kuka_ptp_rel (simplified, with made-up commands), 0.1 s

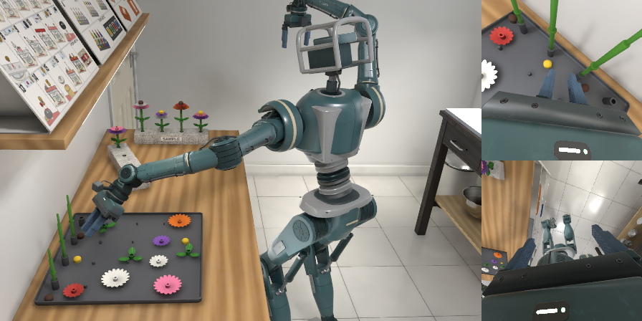R joints 160 15 -131 67 -26 108 -143, 395 -132 485, 0 0 -100, 0 -100 0, 110. L joints 80 118 -103 72 -123 43 69, 96 886 77, -1 72 -70, 100 1 0, 26. Torso joints 385. Base. Camera -1088 1168 899, 73 -51 -45, -56 -83 4

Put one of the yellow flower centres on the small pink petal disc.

R: PTP_REL {A1 0.03, A2 0.04, A3 0.00, A4 0.05, A5 0.00, A6 -0.01, A7 0.00}
L: PTP_REL {A1 0.18, A2 -0.31, A3 -0.89, A4 -2.10, A5 1.37, A6 -0.89, A7 -0.91}
